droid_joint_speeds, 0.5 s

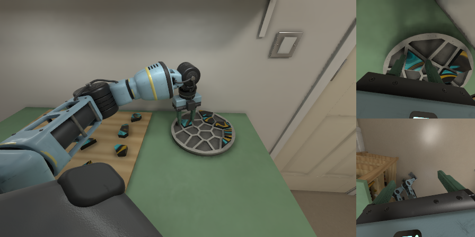R joints 72 115 -31 129 -68 87 -126, 307 -459 142, 0 0 -100, -50 -87 0, 110. L joints 113 47 -74 80 -98 98 95, 598 341 39, -1 0 -100, 89 -45 -1, 52. Torso joints 330. Base. Head 40 38. Camera 205 56 423, 60 51 -61, 64 -77 0

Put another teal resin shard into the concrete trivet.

[0.00, 0.00, 0.00, 0.00, 0.00, 0.00, 0.00, 0.00, 0.08, 0.05, 0.05, 0.04, 0.05, 0.11, 0.08, 0.50, 0.000, 0.000, 0.000, 0.000, 0.00, 0.00]
